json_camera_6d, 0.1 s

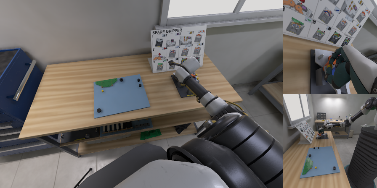R 277 -121 853, 2 57 82, 33 -78 53, 2, tips 18 34 106, 19 57 108, 7 44 66, -10 42 59, -22 41 53. Base. Head -31 53. Camera 1494, 0 -59 -80
{"arm": {"position": [0.277, -0.121, 0.853], "rotation": [-0.943, -0.263, 0.206, 0.333, -0.781, 0.529], "gripper": 0.002, "thumb": [0.018, 0.034, 0.106], "index": [0.019, 0.057, 0.108], "middle": [0.007, 0.044, 0.066], "ring": [-0.010, 0.042, 0.059], "little": [-0.022, 0.041, 0.053]}, "base": [0.000, 0.000, 0.000], "head": [-0.548, 0.922]}

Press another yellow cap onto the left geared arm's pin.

{"arm": {"position": [0.277, -0.118, 0.856], "rotation": [-0.943, -0.261, 0.209, 0.333, -0.781, 0.528], "gripper": 0.000, "thumb": [0.018, 0.036, 0.105], "index": [0.019, 0.053, 0.105], "middle": [0.007, 0.045, 0.065], "ring": [-0.010, 0.042, 0.058], "little": [-0.022, 0.041, 0.053]}, "base": [0.000, 0.000, 0.000], "head": [-0.547, 0.922]}
